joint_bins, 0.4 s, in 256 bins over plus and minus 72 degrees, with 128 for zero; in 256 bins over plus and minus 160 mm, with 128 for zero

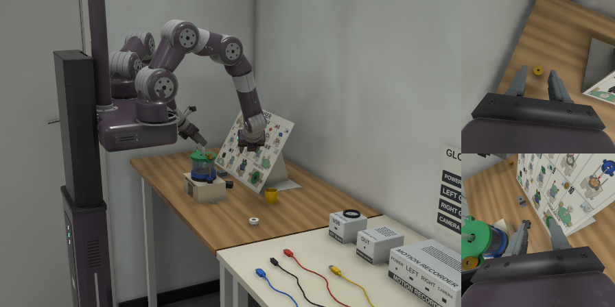R joints -6 31 64 68 100 45 22, 467 10 184, 26 72 -64, 94 -34 0, 44. L joints 50 67 45 43 113 28 34, 489 546 68, 68 13 -72, 18 -98 -1, 44. Torso joints 867. Base. Camera -436 -1794 803, 40 87 -30, 91 -42 0

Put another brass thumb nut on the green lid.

128 128 128 128 128 128 128 120 127 131 126 127 127 127 130 118 128 128 128 128
